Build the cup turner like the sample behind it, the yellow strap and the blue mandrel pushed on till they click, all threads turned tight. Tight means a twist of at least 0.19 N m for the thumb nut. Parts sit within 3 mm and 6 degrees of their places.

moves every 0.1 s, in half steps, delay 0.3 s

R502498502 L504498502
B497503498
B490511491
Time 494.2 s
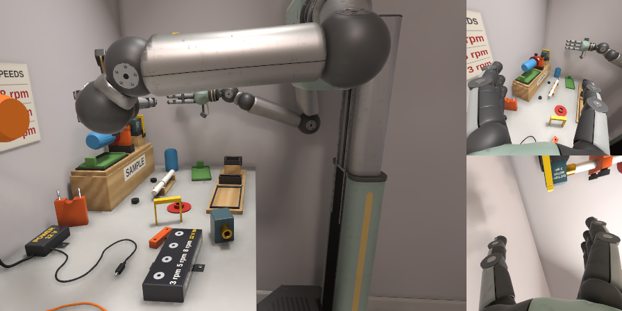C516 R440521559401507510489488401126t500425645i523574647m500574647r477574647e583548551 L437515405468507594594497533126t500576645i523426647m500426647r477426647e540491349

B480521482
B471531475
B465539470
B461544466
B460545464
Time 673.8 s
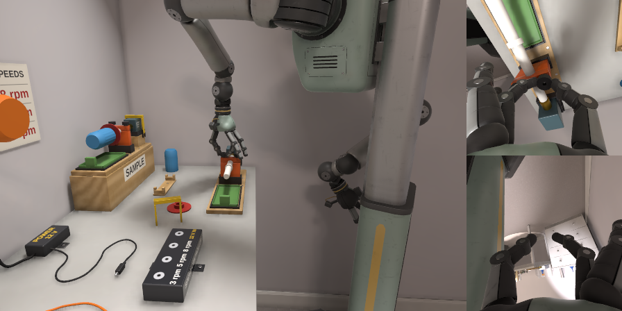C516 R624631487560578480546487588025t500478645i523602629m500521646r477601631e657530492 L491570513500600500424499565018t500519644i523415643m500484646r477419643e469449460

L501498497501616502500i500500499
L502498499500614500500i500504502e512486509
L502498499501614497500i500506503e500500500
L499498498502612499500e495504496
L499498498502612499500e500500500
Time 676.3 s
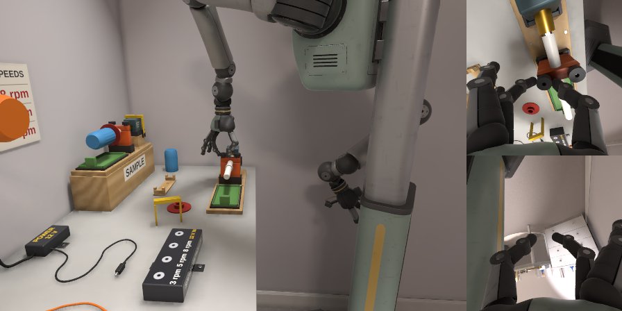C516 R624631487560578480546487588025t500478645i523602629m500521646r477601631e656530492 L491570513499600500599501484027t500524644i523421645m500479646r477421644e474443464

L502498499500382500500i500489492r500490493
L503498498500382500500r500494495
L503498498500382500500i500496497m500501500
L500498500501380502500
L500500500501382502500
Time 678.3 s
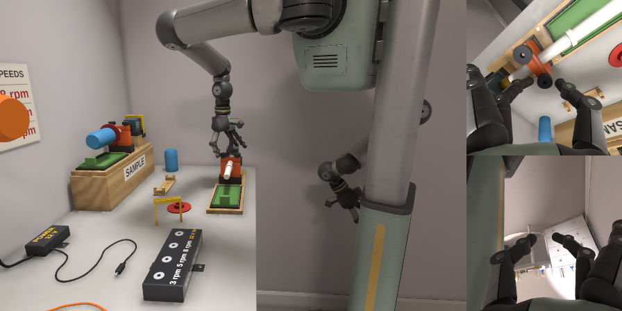C516 R624631487560578480546487588025t500478645i523602629m500521646r477601631e657530492 L491570513499600500449500414036t500528645i523399631m500474647r477399630e463470452

L501498497500474500500
hold
hold
Lt500498500i500498498m500502500
L501498497t500495500m500506500
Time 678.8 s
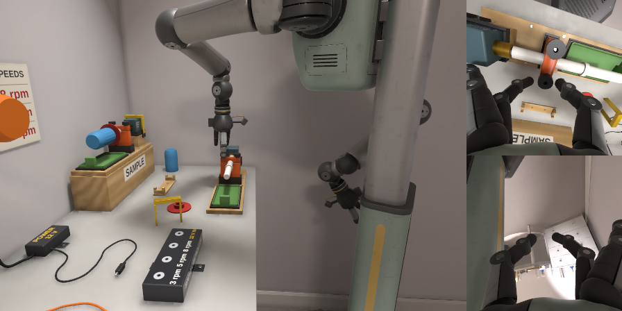C516 R624631487560578480546487588025t500478645i523602629m500521646r477601631e656530492 L490570513499600500512500401036t500528645i523399631m500474647r477399630e463469452

Lt500495500
L501498497500502500500t500495500i500498498m500506500
Lt500495500m500506500
L502498499500502500500t500495500m500506500
L502498499500514500500t500493498i500498498m500511496r500499499
L501498497500532500500t500478490i500501500m500533482r500502501
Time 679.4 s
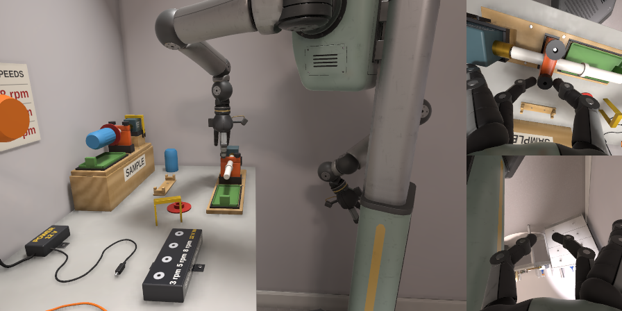C516 R624631487560578480546487588025t500478645i523602629m500521646r477601631e656530492 L490570513499600500511500401025t500523645i523400631m500481647r477399630e463469452

L502498496500566500500t500465480i500503503m500549464r500504504e503478510
L503498498500596500500t500461475i500505504m500552457r500507505
L503498498500612500500i500505504r500506505
L502498496500614500500t500463477i500505504m500552458r500507505e510468513
L502498496500616500500i500505503r500507504
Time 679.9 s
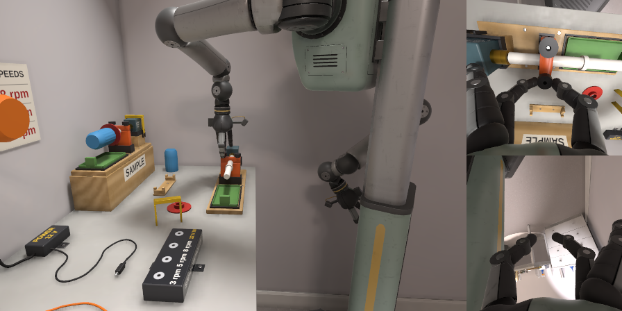C516 R624631487560578480546487588025t500478645i523602629m500521646r477601631e657530492 L490570513499600500474500403018t500519644i523404635m500484646r477403634e463465454

L501498495500616500500t500464478r500505503e511462515
L501498495500616500500i500503502r500505503
L500500496500614500500i500506503r500506503
L500500496500614500500e518466519
L500498496501614502500
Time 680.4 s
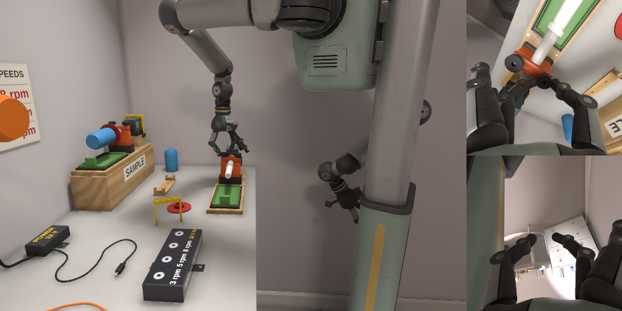C516 R624631487560578480546487588025t500478645i523602629m500521646r477601631e657530492 L491570513500600500403500476017t500518643i523411639m500483646r477413640e466456457

L500498496501614502500i500505502m500552457r500504502
L500498496500616500500i500505502r500504502
L498498497500616500500
L498498497500616500500e513480511
L499496498500614500500e504494502
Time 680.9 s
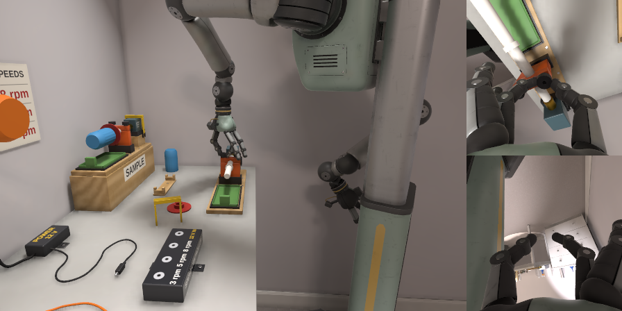C516 R624631487560578480546487588025t500478645i523602629m500521646r477601631e657530492 L491570513499600500432499573017t500518643i523418643m500483646r477419644e470447461

L499498498502610499500e504496502
L499498498502586499500e495504496
L499496498501554502500e487516489
L499498498500526500500t500468483i500503502m500548465r500502501
L501498497500510500500t500473487i500505502m500542473r500504501
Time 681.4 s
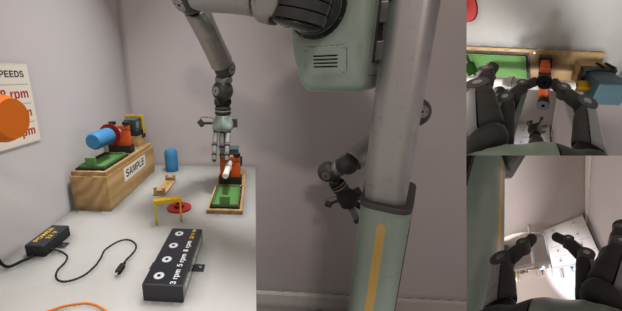C516 R624631487560578480546487588025t500478645i523602629m500521646r477601631e657530492 L490570513499600500529500596017t500518643i523421644m500483646r477422645e472445463

L502496499t500474488i500503502m500542474r500503501
Lt500470484i500501500m500546468r500501500
Lt500466481i500499499m500549463r500498499
L501498497t500463477i500498499m500552457
L501498497502518499500
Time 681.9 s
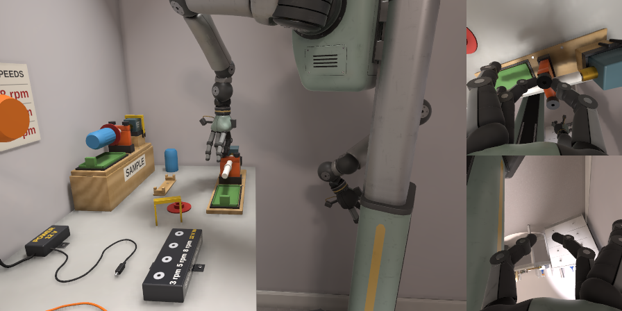C516 R624631487560578480546487588025t500478645i523602629m500521646r477601631e657530492 L490570513499600500545501589018t500519644i523424646m500484646r477425646e471447462

L501498497502548499500r500499500e494504494
L501498497500570500500
L499496498500578500500e500500500
L500496500500572500500
L500498500502556499500e499498498
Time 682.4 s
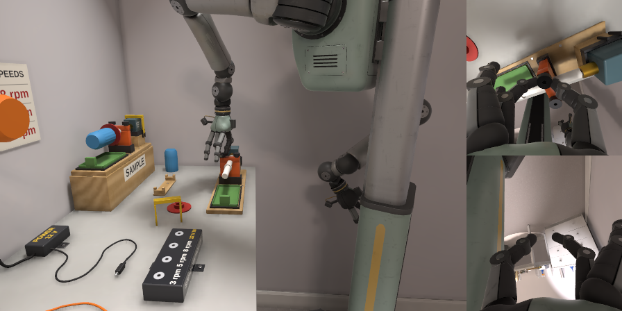C516 R624631487560578480546487588025t500478645i523602629m500521646r477601631e657530492 L490570513499600500564500577017t500519644i523422645m500484646r477423645e471447462

L502498499502538499500
L501498497500518500500
hold
hold
Lt500472485m500544471
